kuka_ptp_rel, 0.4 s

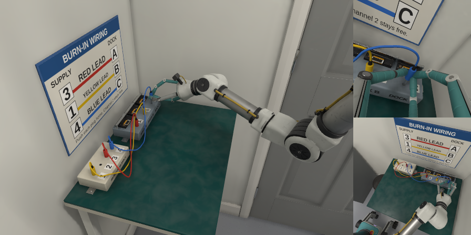R joints 10 17 24 86 36 -39 67, 679 -578 80, 91 -12 -40, -16 -98 -7, 7, tips 0 -15 199, 4 5 197, -4 6 197. Torso joints 445. Base. Camera 319 288 669, 22 -76 -60, -96 -28 0

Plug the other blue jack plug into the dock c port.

PTP_REL {A1 0.00, A2 0.02, A3 -0.09, A4 -0.51, A5 0.31, A6 0.45, A7 -0.37}
GRIP(8.3)
